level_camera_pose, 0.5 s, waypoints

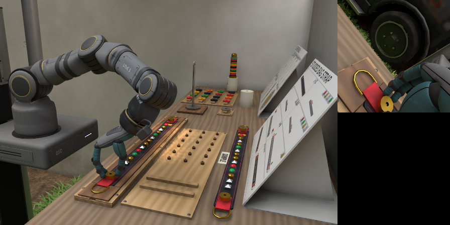R -128 323 617, 0 100 0, -99 0 17, 19, tips 8 23 104, 21 55 106, 6 56 105. Base. Camera 1140, 0 28 96, 100 -1 0
R468581404500600500401500517019t500500500i500500500m500500500 B500500500

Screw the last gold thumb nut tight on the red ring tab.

R468576404500600500400500502035t504492500i499508499m500507500
